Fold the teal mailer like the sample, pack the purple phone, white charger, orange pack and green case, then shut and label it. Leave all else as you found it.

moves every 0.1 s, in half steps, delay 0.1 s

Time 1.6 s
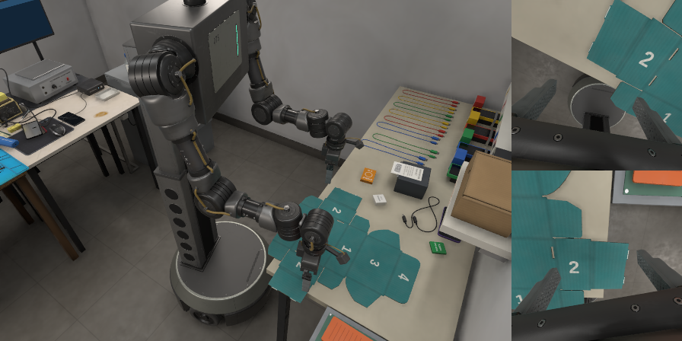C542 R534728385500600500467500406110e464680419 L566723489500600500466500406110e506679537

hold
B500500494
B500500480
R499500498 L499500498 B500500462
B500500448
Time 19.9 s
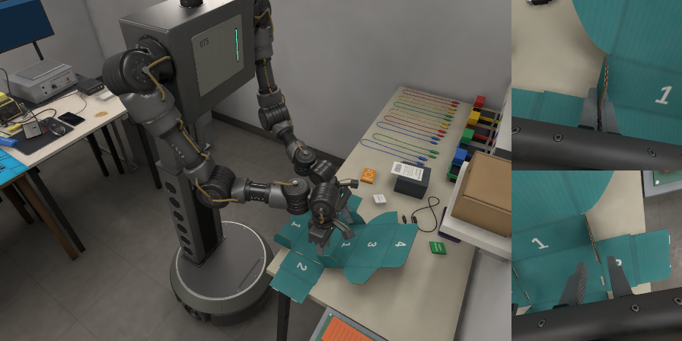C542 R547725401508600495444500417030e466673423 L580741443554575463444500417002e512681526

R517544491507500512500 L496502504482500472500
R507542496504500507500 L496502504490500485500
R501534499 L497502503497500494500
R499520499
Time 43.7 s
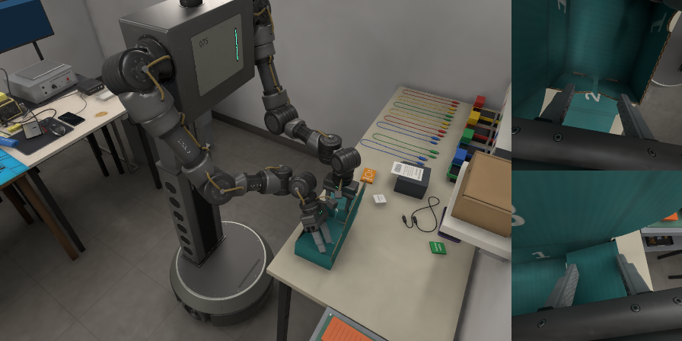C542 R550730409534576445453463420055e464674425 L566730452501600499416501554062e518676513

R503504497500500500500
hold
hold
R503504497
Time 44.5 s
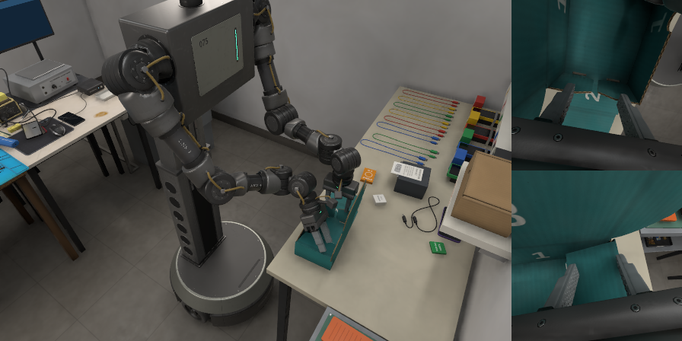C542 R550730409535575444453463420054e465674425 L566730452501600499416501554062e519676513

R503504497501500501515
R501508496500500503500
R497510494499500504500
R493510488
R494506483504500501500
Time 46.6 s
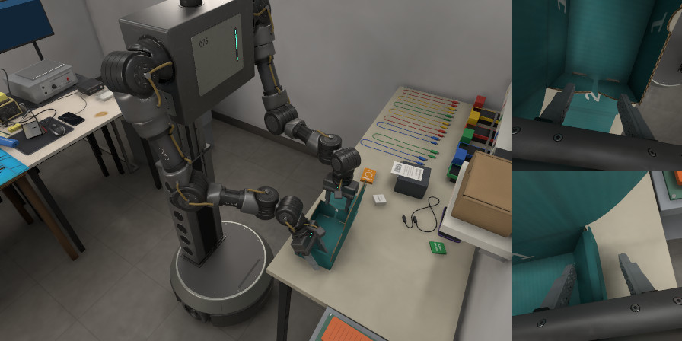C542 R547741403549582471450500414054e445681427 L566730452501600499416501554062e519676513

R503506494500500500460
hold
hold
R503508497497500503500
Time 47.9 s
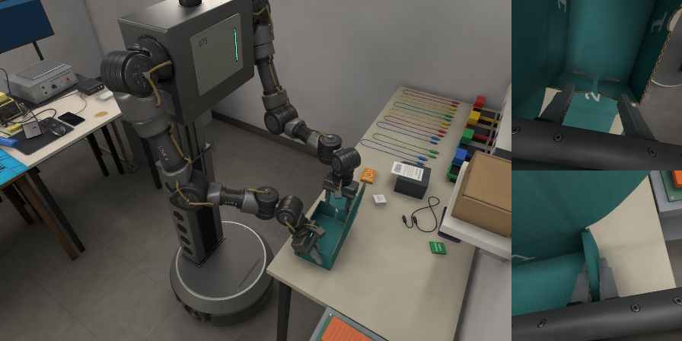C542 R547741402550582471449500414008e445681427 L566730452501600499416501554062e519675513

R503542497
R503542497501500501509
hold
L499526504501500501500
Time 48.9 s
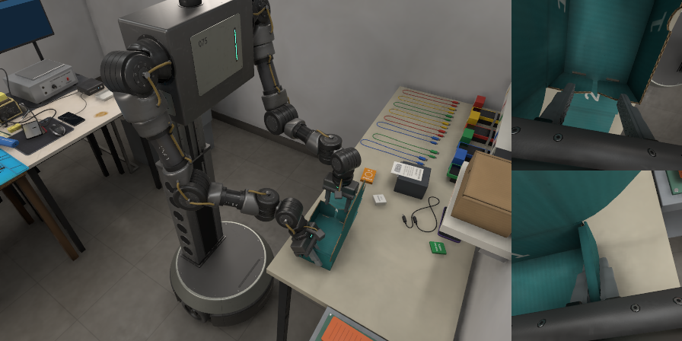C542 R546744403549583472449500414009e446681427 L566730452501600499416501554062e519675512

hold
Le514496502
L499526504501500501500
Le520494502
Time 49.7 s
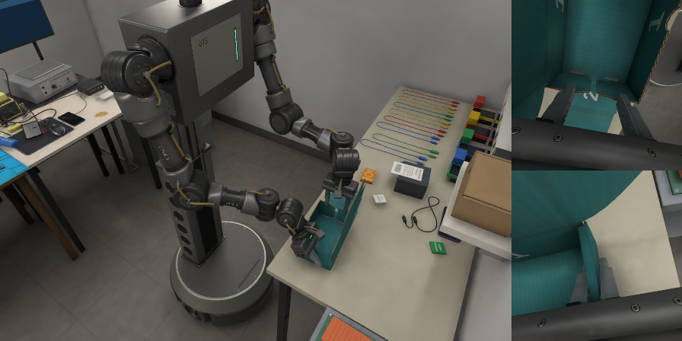C542 R547744403548583472450500414009e446681427 L565730452500600500415500553052e523673510

R503518497497500497500 L519484526493470496471
L527500539489454495500
L534514546483444492500
L538520547481442491500
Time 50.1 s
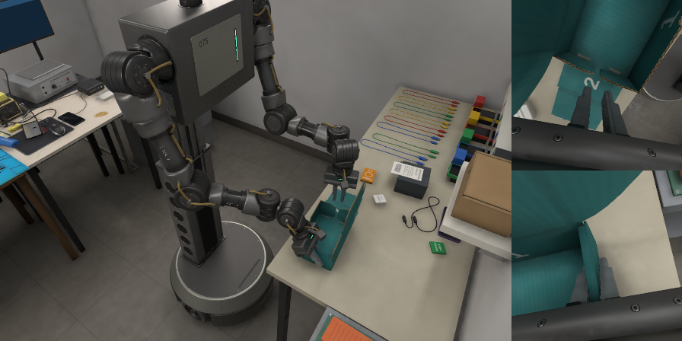C542 R547744403548583472450500414009e447681427 L569728459504600493405506529016e518676514

L540520548481440491500
L537520548481440491500
L538520550483440489500
L538520550483442489500
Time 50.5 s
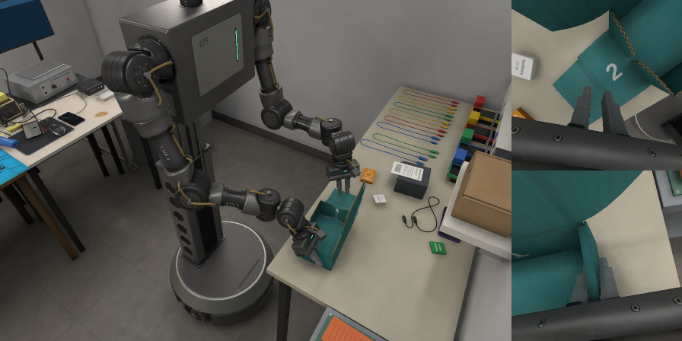C542 R547744403548583472450500414009e446681427 L577732470517597483403514483016e515681530

L538518550481442491500
L538518550483440489500
L540518551483440489500
L538520550483444489500
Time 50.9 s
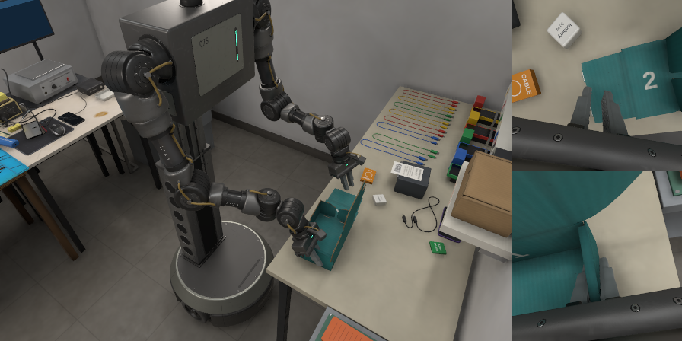C542 R547744403548583472450500414009e446681427 L585735481533593482422516440016e515682547

L534520546484446491500
L524530533484460496500
L513544515482478505500
L504550501482490508500
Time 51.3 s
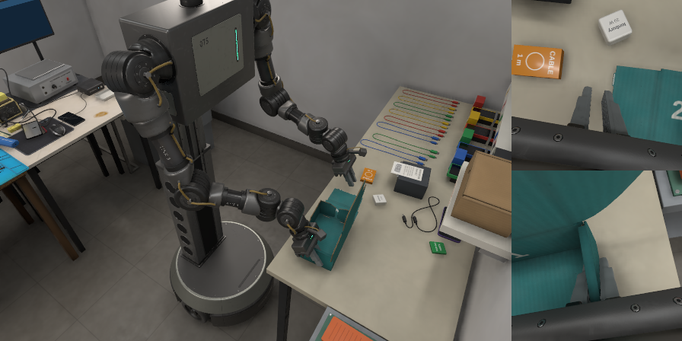C542 R547744403548583472450500414009e446681427 L591740490543589483448509415016e514681554

L500542494486498506500
L497526492
L495512487
L492508485
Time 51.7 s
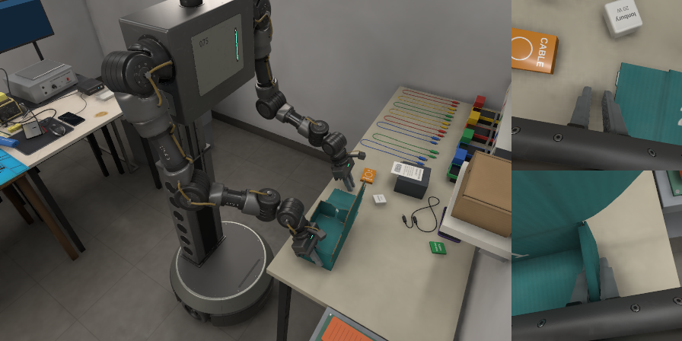C542 R547744403548583472450500414009e446681427 L590747490540588477450500414017e510682551

L494508483
L495502485
L495494487
L500482492
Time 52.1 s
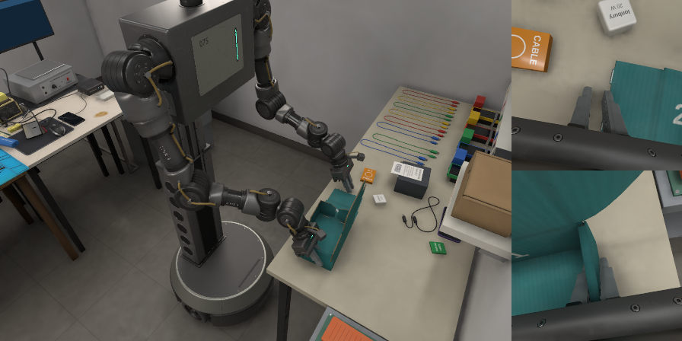C542 R547744403548583471450500414009e447681427 L589747488540589477450500414016e510682550

L498472490
L495466485
L492464479
L488466475
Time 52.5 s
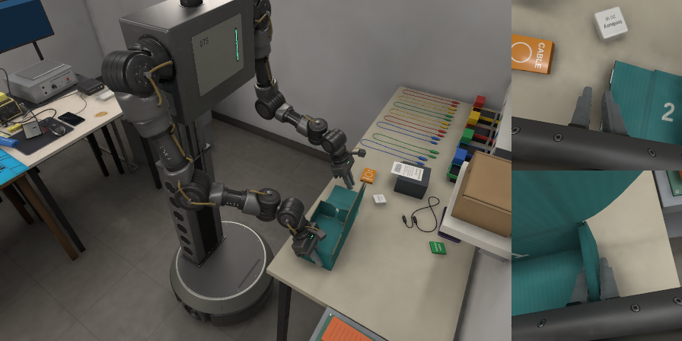C542 R547744403548583471449500414009e446681427 L589740487540589477450500414015e509683550

L486470471
L486476471
L488482472
L498500493
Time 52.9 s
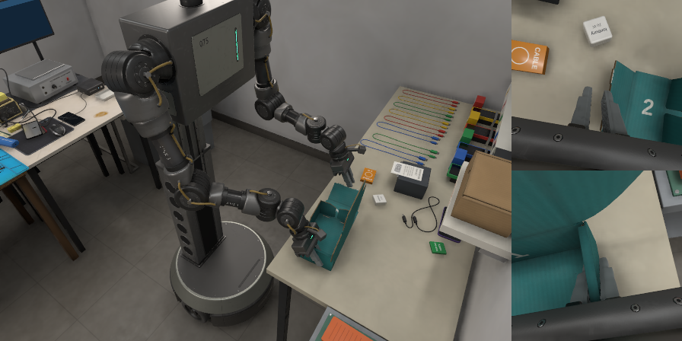C542 R547744402548583471449500414009e447681427 L586733483540589477450500413015e509683550

L515518519
L524538533
L524548533
L516554526
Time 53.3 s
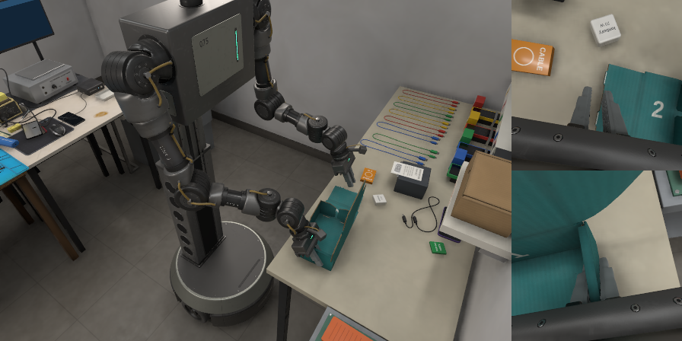C542 R547744402548583471449500414009e446681427 L589738487540589477449500414016e509683550

L507554510
L500538494
L492516482
L492498479493500504500
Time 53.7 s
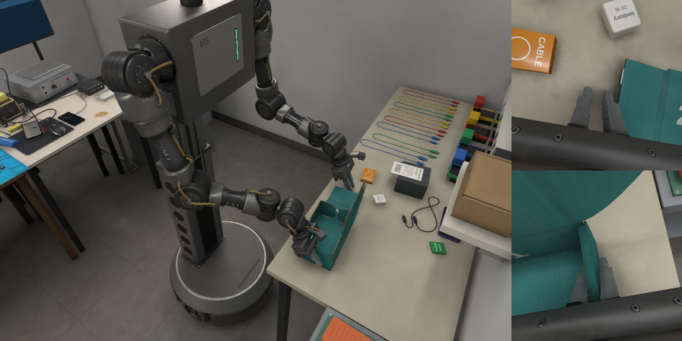C542 R547744402548583471449500414009e446681427 L590747489540589477449500414017e510683550

L494488483485500510500
R503518497 L495476485482500511500
L491470480481500512500
L489466476481500512500
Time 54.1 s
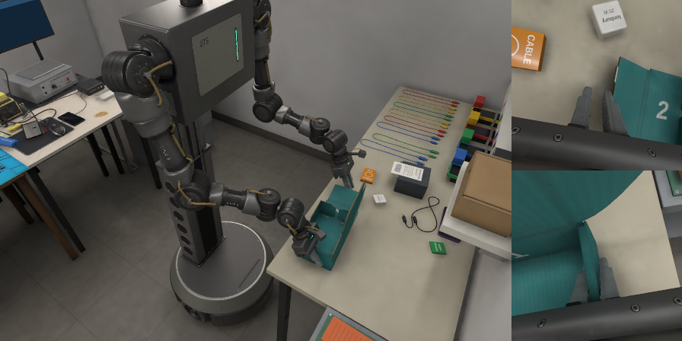C542 R547744402548583471449500414009e447681427 L588743486535588467450488414016e507683546

L486462471483500512500
L485460464486500509500
L482458458488500507500
L481460453487500505500
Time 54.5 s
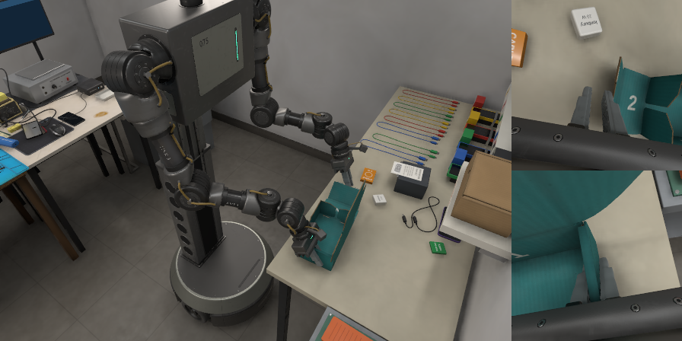C542 R547744402548583471449500414009e447681427 L584734480528585456451473417016e503683538

L483464445489500500500
L491474456493498499500
hold
L504500493
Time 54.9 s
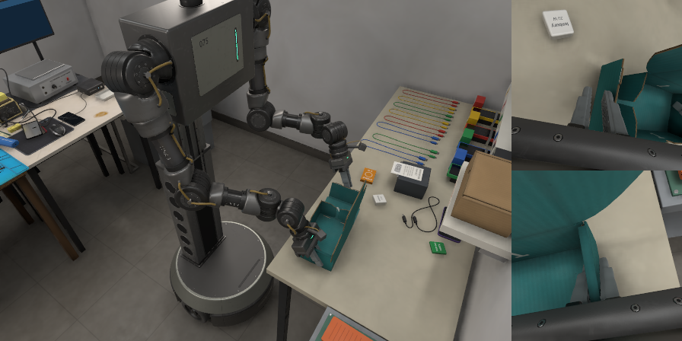C542 R547744402548583471449500414009e447681427 L581727471528583451452468418016e500683531

L504502496
L504502496499500501538
L508512486485500508500
L512528470465500517500e537494478
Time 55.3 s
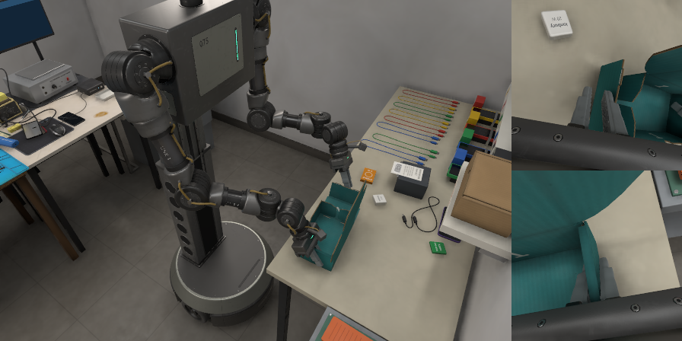C542 R547744402548583471449500414009e447681427 L581727471527582449453466419020e500683530

L506534462456500524500
L497532465456500524500
L490524466462498520500
L490516466474498514500
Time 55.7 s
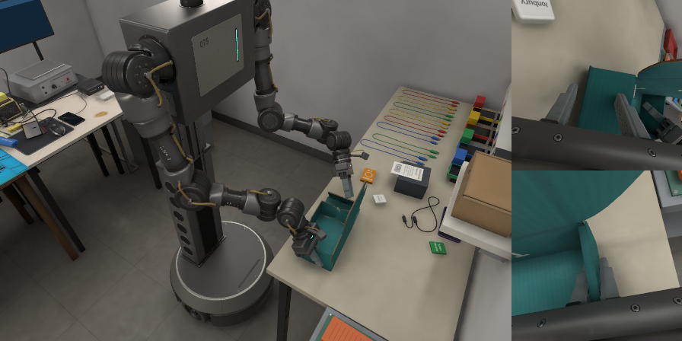C542 R547744402548583471449499414009e447681427 L581734464515565426461435435054e509682527

L489504462489496503500
L490494455504494493500
L486488451518496484500e444502472
L483486445526498478500e440504488
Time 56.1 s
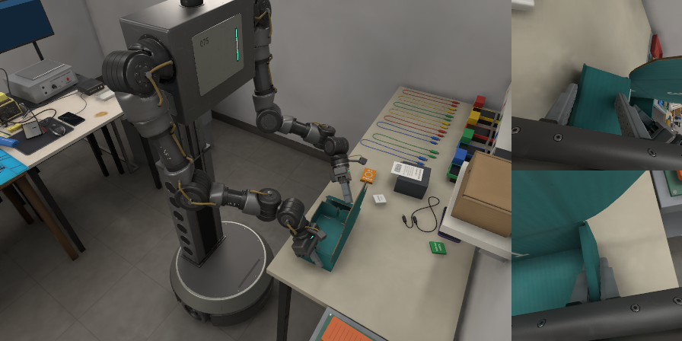C542 R547744402547583471448499414010e447681427 L579733457518562423463432437055e507681524

L484488452521498484500e458504499
hold
hold
hold
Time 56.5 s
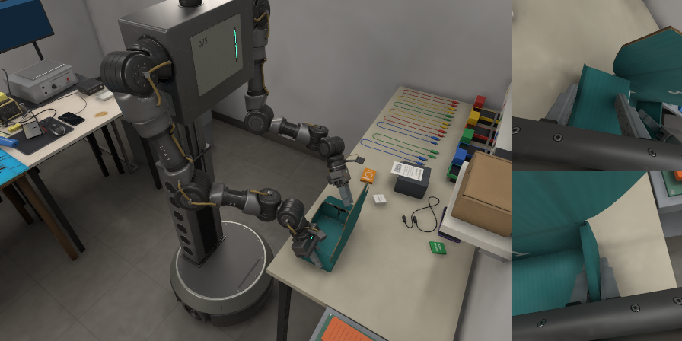C542 R547744401547583470448499415010e447680427 L577729452527568432457445428055e498682523

hold
L497512483501502501500
L497508483508502497500e496502507
L495502482514500491500e489502512
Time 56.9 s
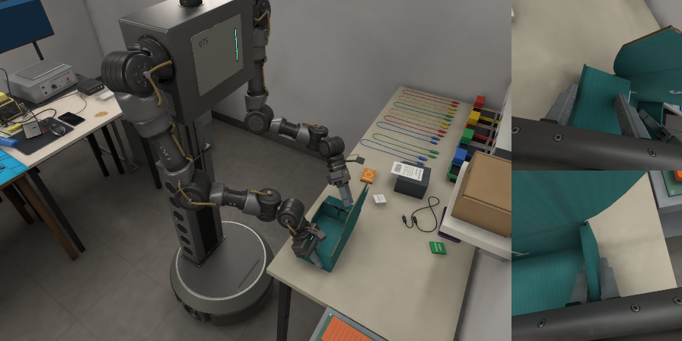C542 R547744401547583470448499415010e447681427 L577729452527569433457447427055e498682523

L494502478522500485500
L492502473528502482500
L489502471531502482500
L489504471531500482500
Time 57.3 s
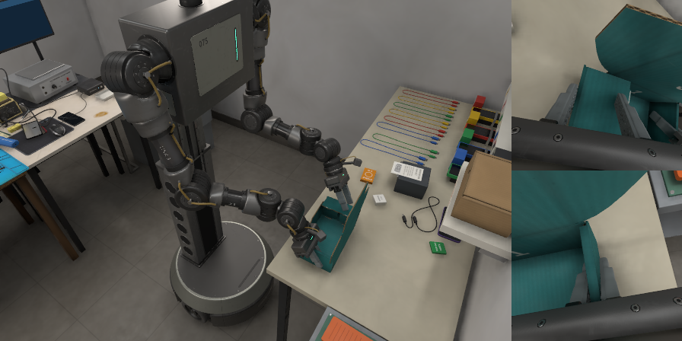C542 R547744401547583470448499415010e447680427 L575728448536577447452467419054e496682526

L488508472531500482500
L488510475531502482500
L489512476529502483500
L488512478528500485500
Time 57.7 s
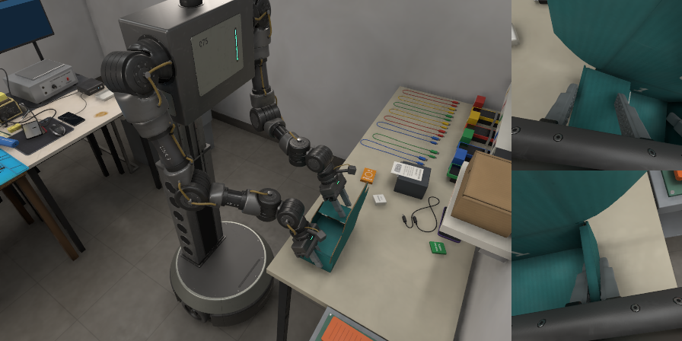C542 R547744401547583470448499415010e447680427 L572728444548581465449493415054e504682527

L491512480525500485500
L492512485525500485500
L497514492526500486500
L498512496524502486500
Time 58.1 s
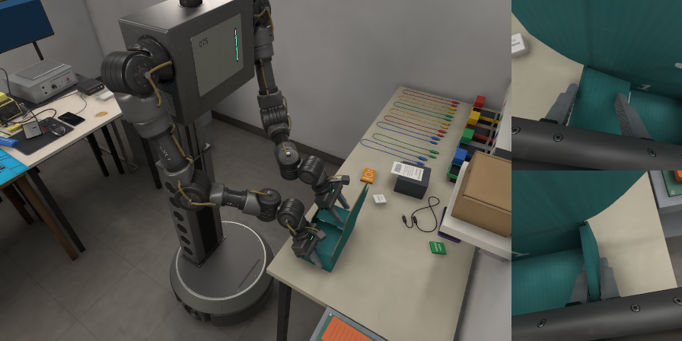C542 R547744401547583470448499415010e447680427 L570729441558579481450516415055e512679518

L498510496514502494500
hold
hold
L510506495500502506510
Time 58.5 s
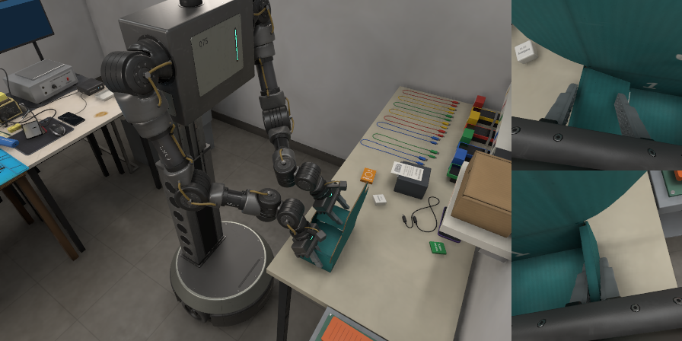C542 R547744401547583470448499415010e447680427 L570730441562577488451527417055e514676512

L518508498499504507500
L520518502495504509500
L512524508488502510500
L509530511482500513500
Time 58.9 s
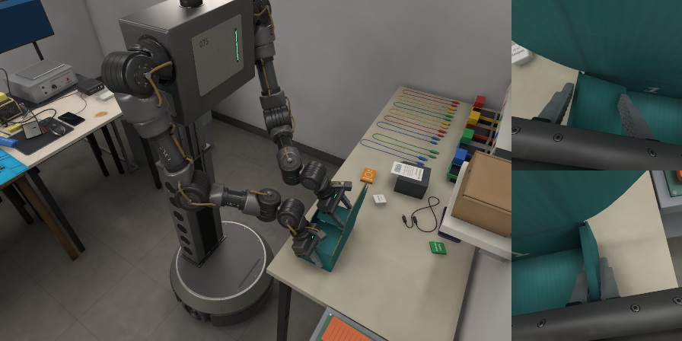C542 R547744402548583471449499414010e447681427 L573732441558580485448522418065e515677514

L512534514478500515500
L513538515478500512500
L512536517481500512500
L507522510488500507500
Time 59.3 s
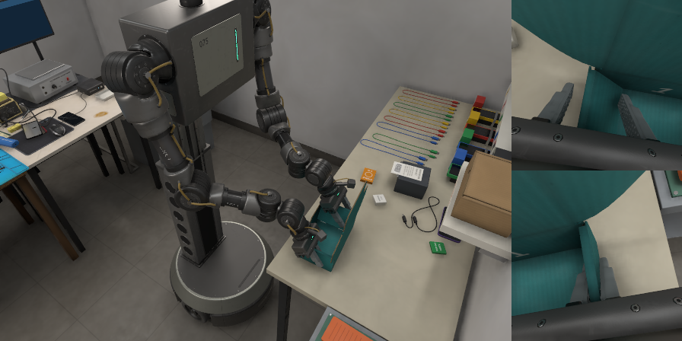C542 R547744402548583471449499414009e447681427 L575739444550582472447504415065e510680522

hold
hold
hold
hold
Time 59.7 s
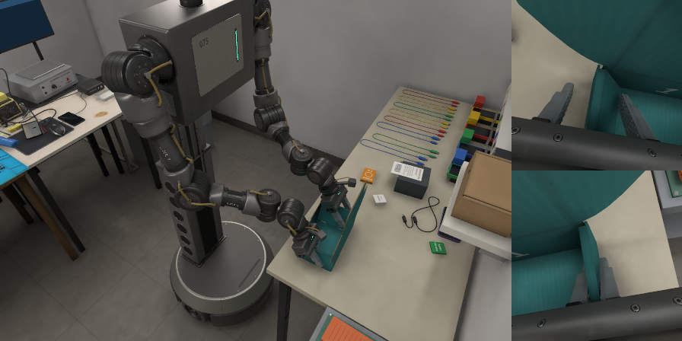C542 R547744402548583471449499414009e447681427 L575740445548582469447499415065e508681524

L503504500
L504506498
hold
L504504498
hold
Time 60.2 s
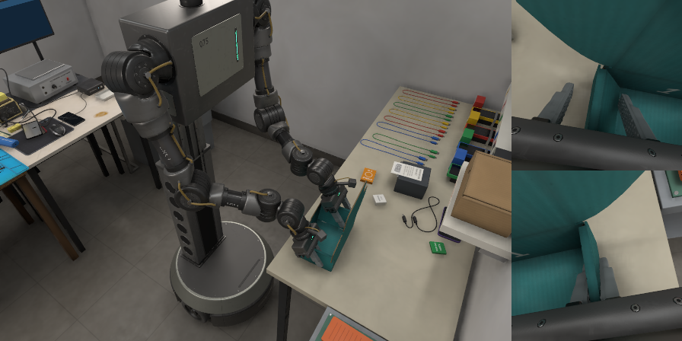C542 R547744402548583471449499414009e447681427 L576741445548582469447499415065e508681524

hold
L500504503501498501460
L499506507501494501460
L499508504500496500460
L501508501
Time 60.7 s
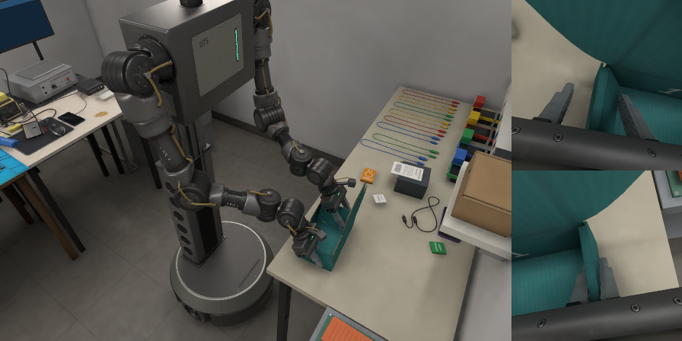C542 R547744402548583472450500414009e447681427 L575741446549582470449499414057e507681524

L503506500500500500460
L503502500500500500465
hold
hold
